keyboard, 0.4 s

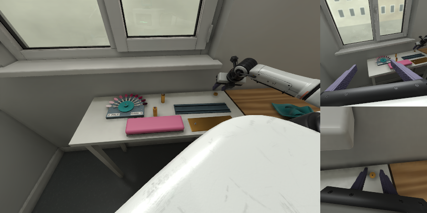R 386 412 585, 10 81 58, 99 0 -17, 45. L -347 103 -34, 5 33 94, 100 -2 -4, 128. Base. Head -40 45. Camera 470, 0 71 71, 100 0 0

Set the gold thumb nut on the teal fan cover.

R> d1 f7
